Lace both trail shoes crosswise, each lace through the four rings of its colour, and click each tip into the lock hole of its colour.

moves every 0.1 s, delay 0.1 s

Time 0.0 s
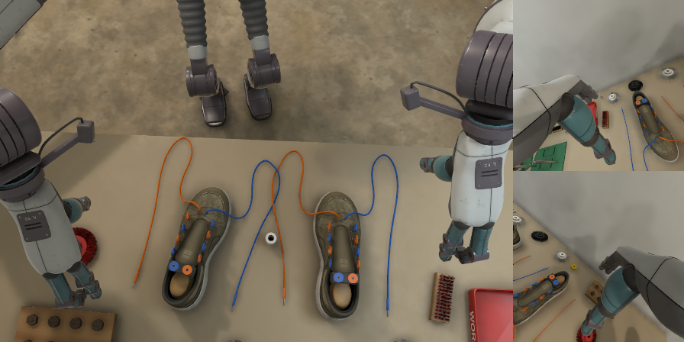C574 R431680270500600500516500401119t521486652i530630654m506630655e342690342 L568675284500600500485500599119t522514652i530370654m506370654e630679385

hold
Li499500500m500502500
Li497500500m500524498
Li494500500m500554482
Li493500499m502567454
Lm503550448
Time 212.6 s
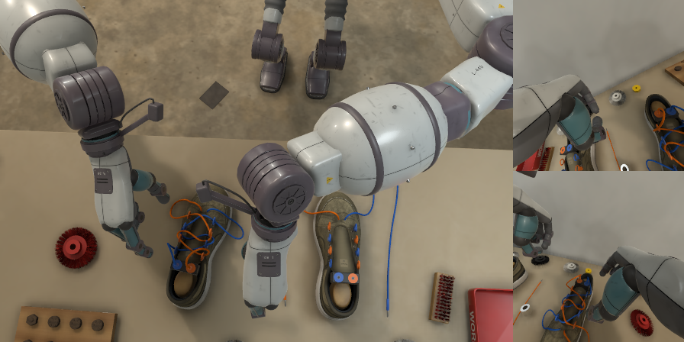C574 R454704283532593480480485403051t521510653i521610655m508554593e378677417 L500703259497600501491499600002t525458632i527425634m509446592e599668341

R537499500500498500500t502511482i501489489 L553500494500469500500e515494504
R537501500500498501500t501507486i502490485 L552502494500469500500e513498503
R536502499500498501500t501506493i503491485 L552502493500469500500e512499503
R536500499500498501500t500508498i502491491 L552502492500469500500e510498503
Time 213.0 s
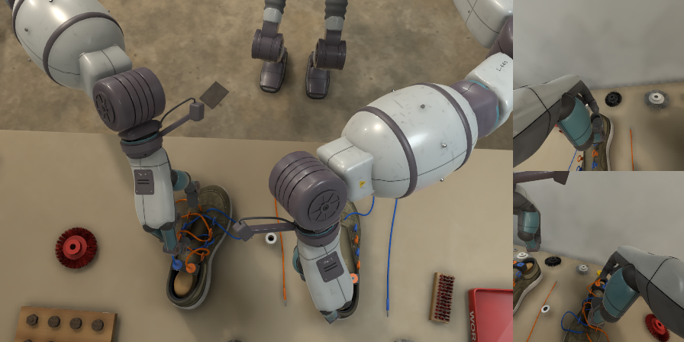C574 R470703283531593480483485403030t524524635i523595642m508554593e383673409 L523703256494600498447499585004t524459634i526424636m509446592e608666343

R537501500501497500500t501510499i502491496 L552502493500469500500e508500502
R537499500500497500500t500507499i501491499 L553501493500469501500e508500502
R536501500500498501500i501490500 L552503494500469501500e506497502
R536500499500498501500t500503500 L550503493500470500500e503489504
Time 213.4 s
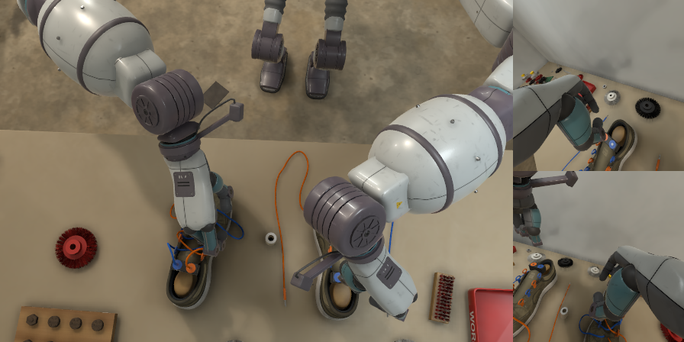C574 R484704283531593482487486402016t524533633i525585635m508554593e389671401 L543704253494600494418498557004t524459634i526424636m509446592e613666344

R536500499500498501500t500506500i501495500 L547506494500472500500e502486505
R536501500500498500500i500498499 L536520496501479500500e502498501
R536501500500498500500t500498500i500497499m500500499 L522536497501487500500e504513497
R536501499500498501500t500496500i500498500 L510551498500494500500e506523494
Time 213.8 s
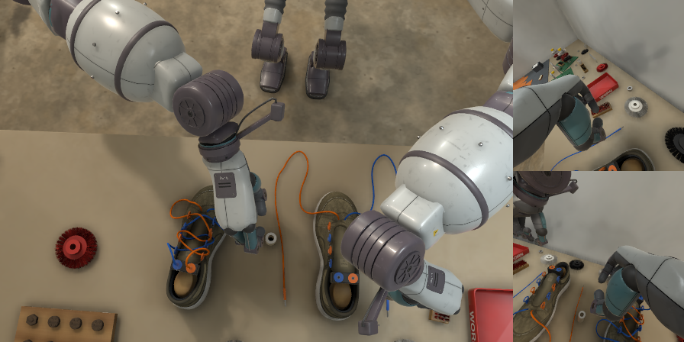C574 R502704283531594483490485402007t524539633i526578635m508554593e397668393 L564710250495600492402497518004t524459634i526424636m509446592e615663346

R535501499500498501500t500499500i500498500 L503558499e508526495
R530505500500498500500t500504500 L500560500e505527495
R522510500500498500500i500499500m500500501 L500557500e502527494
R511511499t500500499 L499547500e502523496
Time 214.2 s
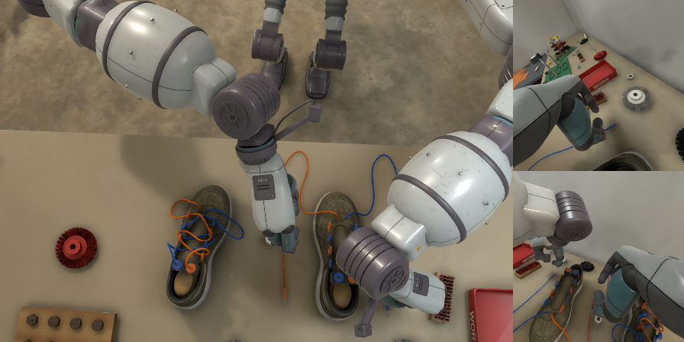C574 R515705283530594484493486401008t524537633i526576635m508554592e406666386 L566732250495600492401497514004t524459634i526424636m509446592e618674343

R504509500500500500500t500502499i500497499m500500499 L499536500e500516497
R501505501t500501500i500499500m500501500 L499523501e500511498
R500502501t500500501 L500513502
Rt500503499i500498499m500500499 L500505500
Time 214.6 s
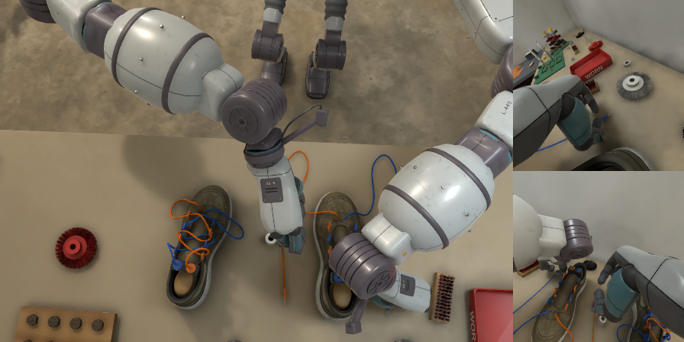C574 R518709283530594484494486401004t524540633i527574635m508554592e408667384 L565749250496600492401497515004t524459634i526424636m509446592e618682342

Rt500500501i500501500m500500501
Rt500502500
Rm500500501
Rt500501500
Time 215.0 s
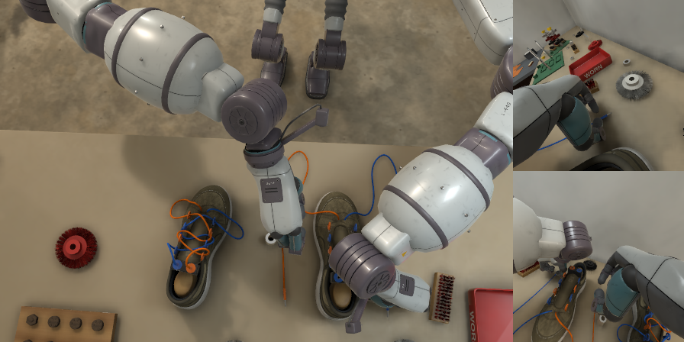C574 R518709283530594484494486401003t524541633i527575635m508554593e407667384 L565750250495600492401497515004t524459634i526424636m509446592e618683342

L501501500
L501502500
L500504500
L500505500501501499500
L500505500
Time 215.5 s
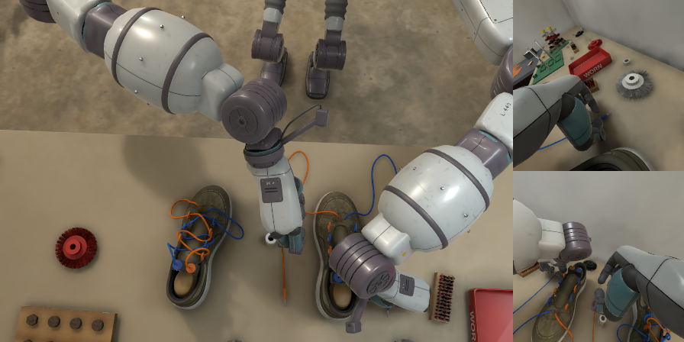C574 R518709283530594484494486401003t524541633i527575635m508554593e407667384 L566751250495600492401497515004t524459634i526424636m509446592e619683342

L500505500
L500505500
L500505500
L500505500
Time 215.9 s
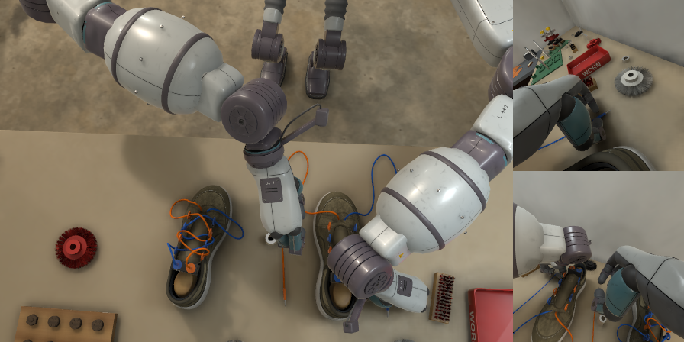C574 R518709283530594484494486401003t524541633i527575635m508554593e407667384 L566754250496600493401497516004t524459634i526424636m509446592e618685342

L500505500
L500504500
L500500500
Lt500501499
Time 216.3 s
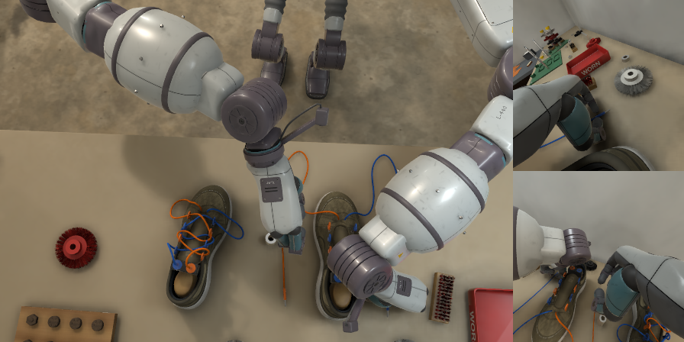C574 R518709283530594484494486401003t524541633i527575635m508554593e407667384 L566755250496600492401497516004t524459634i526424635m509446592e618686342

hold
L500500500
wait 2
Lt500497501i500503500
Lt501495501i501505500
Lt500495500
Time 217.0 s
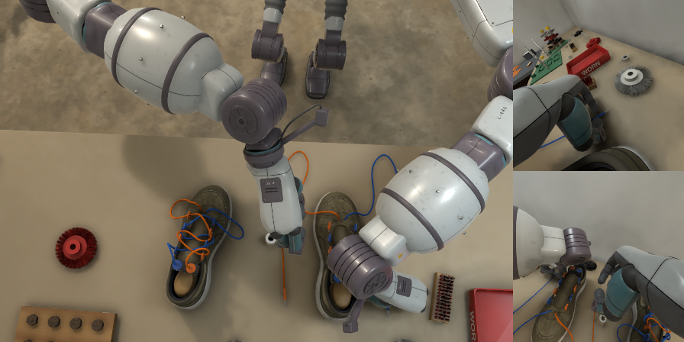C574 R518709283530594484494486401003t524541633i527575635m508554593e407667384 L566755250496600492401497516003t524459633i527425636m509446592e618685342

Lt500496500i501505500
Lt500497500i501505500
Lt500497500i500505500
Lt500496500i500504500
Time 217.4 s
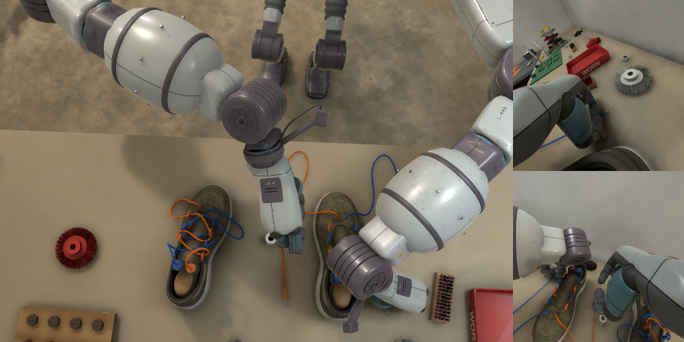C574 R518709283530594484494486401003t524541633i527575635m508554593e407667384 L566755250496600492401497516000t524454634i528432636m509446592e618686342

L500501500t500496500
Lt500500499i500501499
L500502500t501498498i501503498m500500499
Lt501496497i501506497m500501496
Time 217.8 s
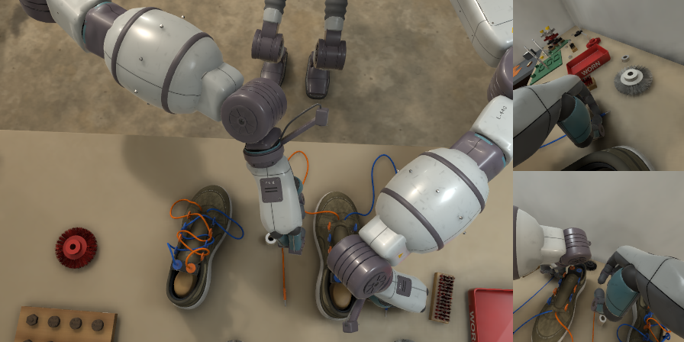C574 R518709283530594484494486401003t524541633i527575635m508554593e407667384 L565755250496600492401497516000t524453634i527433636m509446592e618686342

Lt501495497
Lm500500496
Li501505497m500500496
Lm500500496
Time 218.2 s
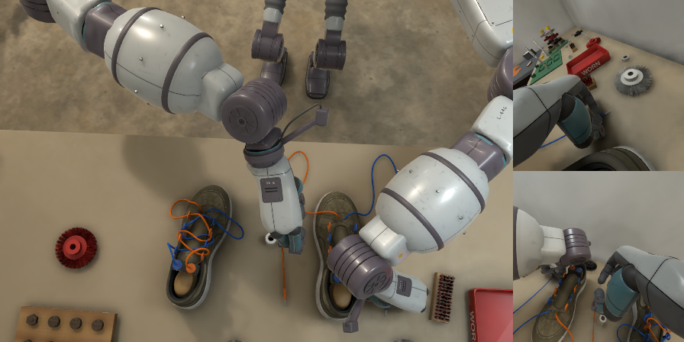C574 R518709283530594484494486401003t524541633i527575635m508554593e407667384 L566755250496600492401497516000t524453633i528434636m509447588e618686342

Lm500500496
hold
Lm500500496
hold
